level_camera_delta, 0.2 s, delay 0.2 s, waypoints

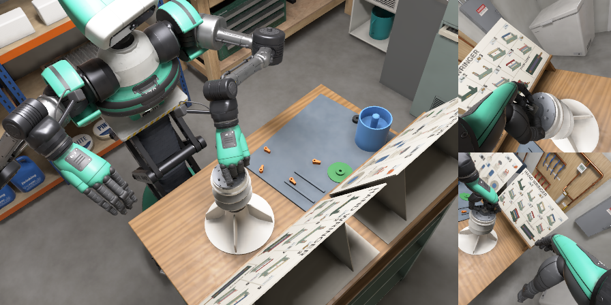R -342 689 455, 0 100 0, 86 0 -51, 96, tips 15 -12 123, 21 106 124, 4 106 125, -13 107 122, -28 104 102. L -100 836 576, 0 100 0, -13 0 99, 18, tips 17 -24 107, 18 -69 108, 6 -45 63, -10 -43 56, -22 -42 50. Base. Camera 1964, -10 79 61, 99 12 0

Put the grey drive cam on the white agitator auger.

R501500500500501500500 L500502500501501501504t499503500i500497500m500500500r500500500l501501501 B500500500
